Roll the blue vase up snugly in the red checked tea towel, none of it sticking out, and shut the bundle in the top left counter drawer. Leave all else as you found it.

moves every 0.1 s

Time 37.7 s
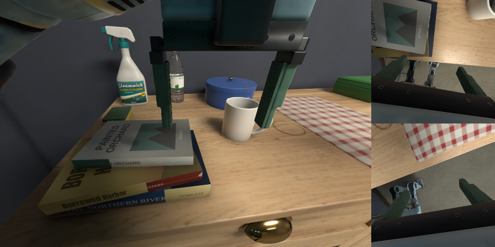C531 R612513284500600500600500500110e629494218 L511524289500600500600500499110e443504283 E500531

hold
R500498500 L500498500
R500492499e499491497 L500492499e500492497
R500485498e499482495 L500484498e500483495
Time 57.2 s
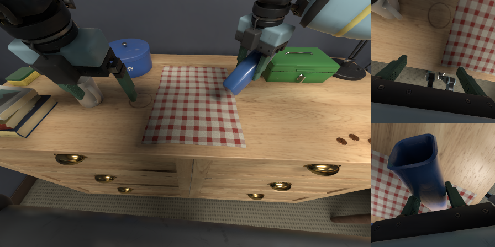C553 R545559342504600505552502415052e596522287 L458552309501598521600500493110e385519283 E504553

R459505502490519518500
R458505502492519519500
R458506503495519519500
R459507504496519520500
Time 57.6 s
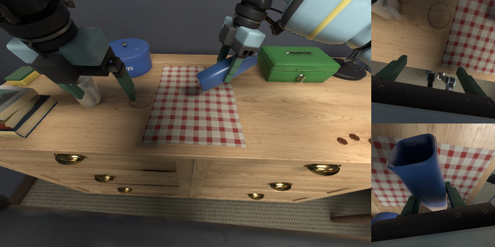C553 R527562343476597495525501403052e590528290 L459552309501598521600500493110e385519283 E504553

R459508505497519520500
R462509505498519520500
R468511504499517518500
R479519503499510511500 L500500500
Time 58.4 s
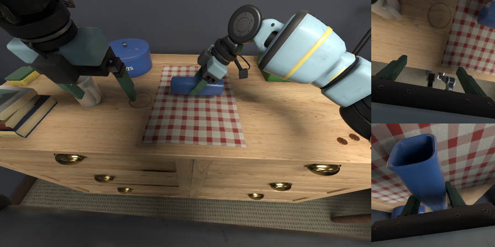C553 R507577346446584504493500400052e592545291 L458552309501598521600500493110e385519283 E504553

hold
hold
hold
R500501499
R500503499
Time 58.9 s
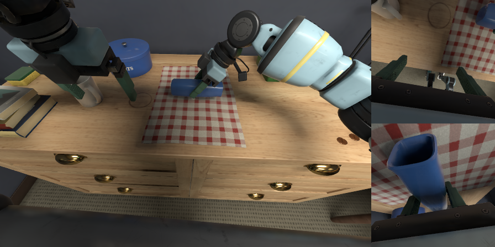C553 R507578346446584504493500400052e592546291 L458552309501598521600500493110e385519283 E504553

R500504499
R500504499
R500504499
R500504500
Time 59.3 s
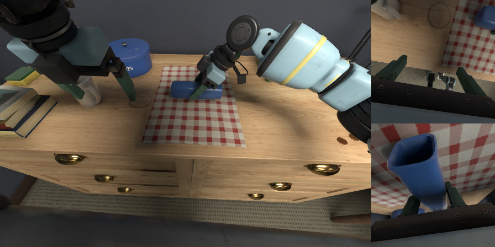C553 R507580345446584504493500400052e592547291 L458552309501598521600500493110e385519283 E504553

R501504500
R500505499
R500504499500500501500
R500504499
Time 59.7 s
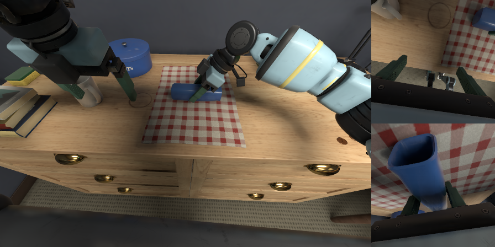C553 R507583345446584504493500400052e593548290 L458552309501598521600500493110e385519283 E504553

R500503500
R500503500
R500502500
R500502500
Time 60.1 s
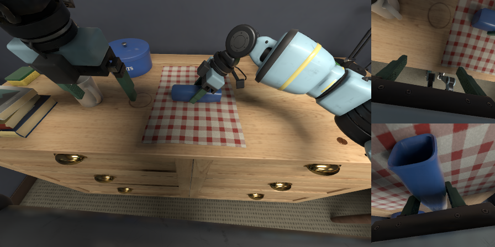C553 R507584345445584504493500400052e593549290 L458552309501598521600500493110e385519283 E504553

R500503500
R500499500
R500499500
hold
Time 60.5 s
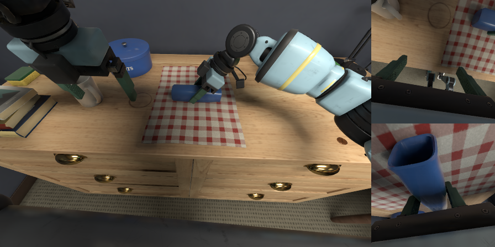C553 R507584345445584504493500400052e593549290 L458552309501598521600500493110e385519283 E504553

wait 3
R500500500500500500537
R500500499
hold
hold
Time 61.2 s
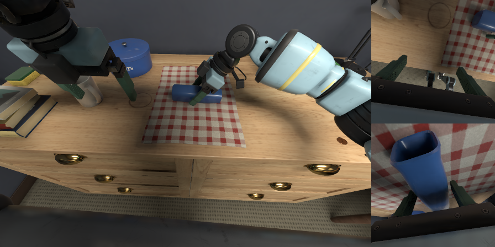C553 R507584345445584504493500400081e593549290 L458552309501598521600500493110e385519283 E504553

hold
hold
R500499500
R502490500 L502501500
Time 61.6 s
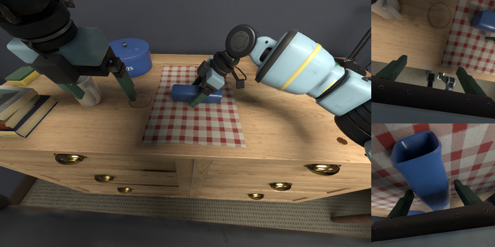C553 R507584345445584504493500400089e593549290 L458552309501598521600500493110e385519283 E504553

R504478500 L504502500
R506466500 L507504499
R508459499 L508505499
R510461493502495498500 L509505499
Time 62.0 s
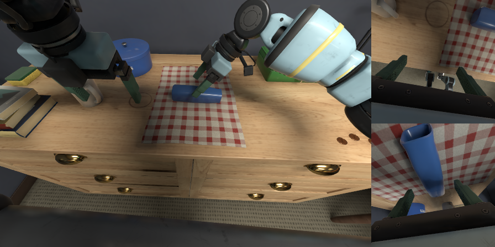C553 R509570345445584504493500400089e594543290 L461554309501598521600500493110e387519285 E504553

R512469486504489495500 L511506499
R513479479507482491500e505481497 L513507499
R515489474510475488500e507483496 L514507499
R516494471511471487500e507486496 L515508498
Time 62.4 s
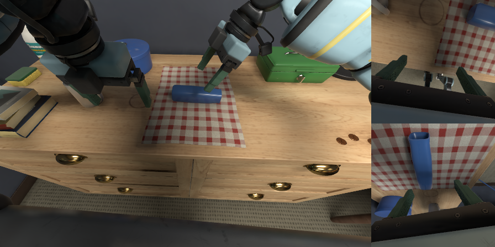C553 R515561337456590500520510402089e596535289 L466556308501598521600500493110e391519288 E504553

R517497470510470487500e507489496 L516510498
R517497470511470487500 L516509498
R517500470511470486500 L516509498
R517502471511470486500 L514507499
